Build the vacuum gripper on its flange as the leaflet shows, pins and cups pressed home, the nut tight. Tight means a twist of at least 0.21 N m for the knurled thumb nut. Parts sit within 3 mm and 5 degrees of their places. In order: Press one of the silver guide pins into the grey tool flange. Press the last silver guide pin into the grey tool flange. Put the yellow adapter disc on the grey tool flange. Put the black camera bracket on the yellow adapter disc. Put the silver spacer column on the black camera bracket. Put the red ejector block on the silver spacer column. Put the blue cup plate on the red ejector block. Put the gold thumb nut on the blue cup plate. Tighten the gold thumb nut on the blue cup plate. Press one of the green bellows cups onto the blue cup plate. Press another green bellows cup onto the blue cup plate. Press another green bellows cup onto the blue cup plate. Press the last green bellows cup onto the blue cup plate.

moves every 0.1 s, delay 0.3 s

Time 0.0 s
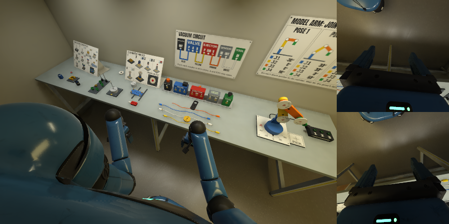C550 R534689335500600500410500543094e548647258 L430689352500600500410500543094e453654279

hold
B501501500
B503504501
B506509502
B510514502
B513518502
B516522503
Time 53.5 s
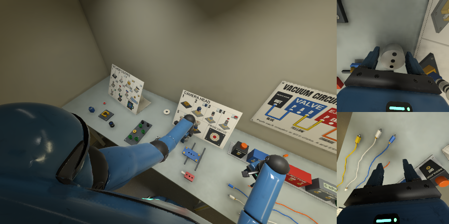C550 R607691294500600500467500594054e562654231 L532723371500600500564500576070e488638309

L500500500500500500490
L500500500500500500490
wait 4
R500498500 L500498500
R500493500e500494500 L500494500e500494500
R500489500e500488500 L500489500e500488501
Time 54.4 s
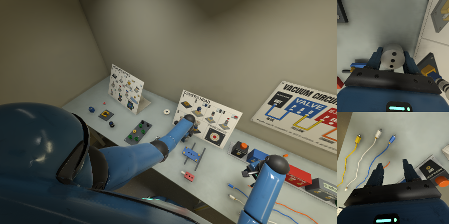C550 R607691294500600500467500594054e562654231 L532723371500600500565500576056e488638309

R500490499e500489499 L500489500e500488501
L500493499
hold
L500499500
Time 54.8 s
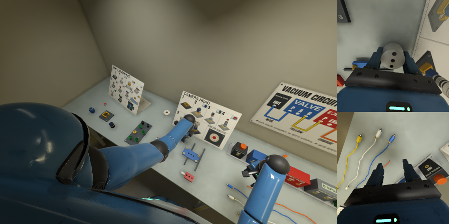C550 R607691294500600500467500594054e562654231 L532723371500600500564500576056e488638309

hold
hold
L499491499
L497483498
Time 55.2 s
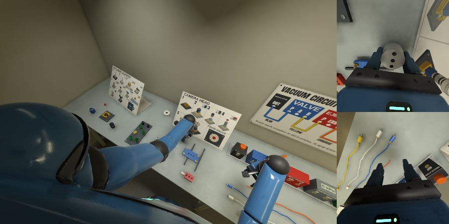C550 R607691294500600500467500594054e562654231 L532723371500600500564500576056e488638309

L489474496500499500500
L479466493500497500500
L467463489500496500500
L459464486500496500500
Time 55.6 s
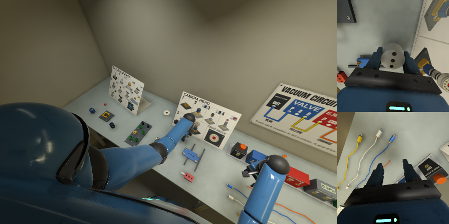C550 R607691294500600500467500594054e562654231 L531718370500600500564500577056e486640307

L456465484499496501500
L455465484499496501500
L453469484499496500500
L452475483499495500500
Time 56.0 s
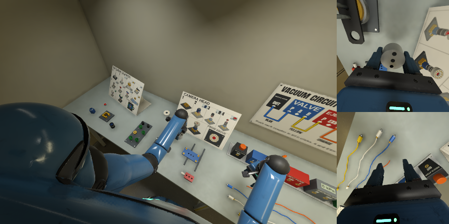C550 R607691294500600500467500594054e562654231 L516702365501600501560499580056e476647297

L454482484500495501500
L458489486500496501500
L469495489
L481498494
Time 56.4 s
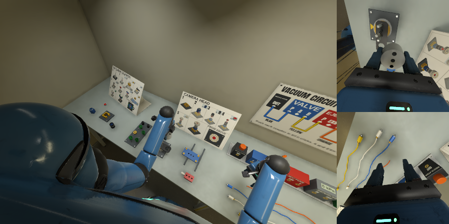C550 R607691294500600500467500594054e562654231 L493689357501600501554499584056e465653285

L491500497500499501500
L498502499
R500500500 L500502500
L500501500
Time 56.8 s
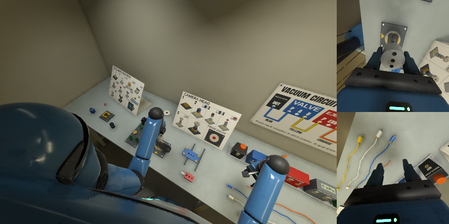C550 R607691294500600500467500594054e563654231 L484688354500600501552499585056e462654282

hold
hold
hold
L500501500
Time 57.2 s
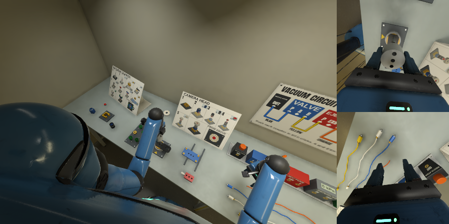C550 R607691294500600500467500594054e562654231 L484689354500600500552500586056e461654281

L500503500
L500504500
L500505500
L500505500
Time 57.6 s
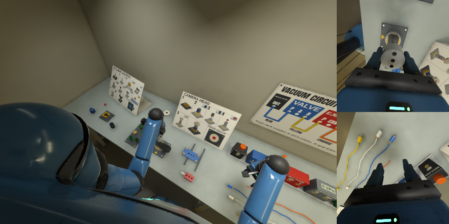C550 R607691294500600500467500594054e562654231 L484690354500600500552500586056e461654281

L499504500
L500504500500501500500
L500505500
L500505500500500500500
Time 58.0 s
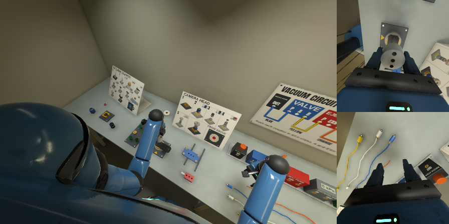C550 R607691294500600500467500594054e562654231 L484692354500600500552500586056e461654280

L500504499
L500504499
L500504500
L500504500
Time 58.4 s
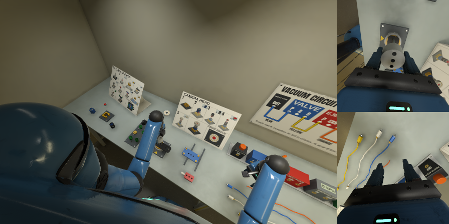C550 R607691294500600500467500594054e562654231 L484694354500600500552500585056e461654280

L500505500
L500504500
hold
hold
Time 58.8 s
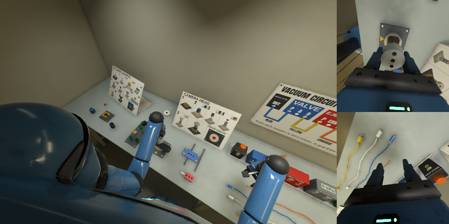C550 R607691294500600500467500594054e562654231 L484697354500600500552500585056e461654279

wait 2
L500509499
L500519499
L500524499
L500524500
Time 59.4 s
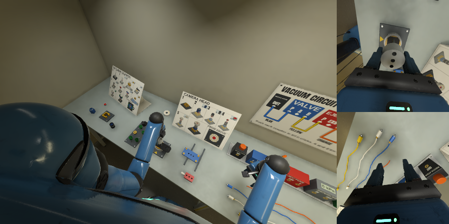C550 R607691294500600500467500594054e562654231 L484698354500600500552500585056e461654279

L500520500
L500513500
L500506499
hold
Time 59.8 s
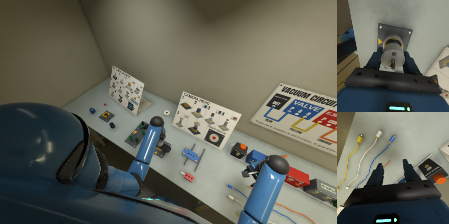C550 R607691294500600500467500594054e562654231 L484709354500600500552500585056e461654278

hold
hold
L500499500
hold
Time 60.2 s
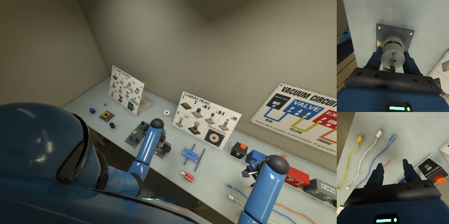C550 R607691294500600500467500594054e562654231 L484711354500600500552500585056e461654278

hold
hold
L500500500500500500515
L500500500500500500510
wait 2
L500497500
L500490500
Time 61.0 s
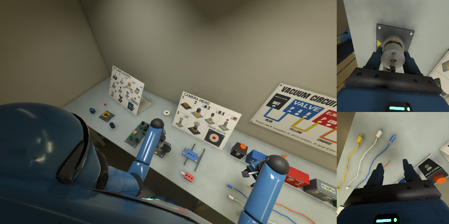C550 R607691294500600500467500594054e562654231 L484711354500600500552500585071e461654278

L501480497
L506468493
L515467484
L529485470
